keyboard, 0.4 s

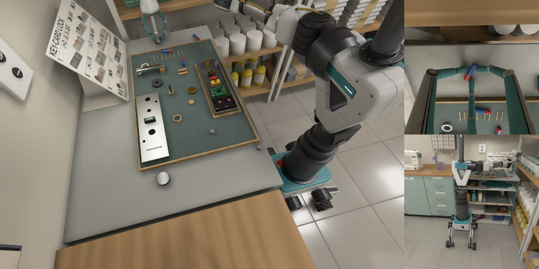R -267 594 965, 0 100 0, 96 0 -29, 28, tips 0 -20 199, 18 10 199, -17 10 199. Base. Camera 1466, -6 84 53, 100 7 0

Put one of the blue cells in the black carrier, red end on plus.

> x23 thumb 0 6 0 index -5 -3 0 middle 5 -3 0
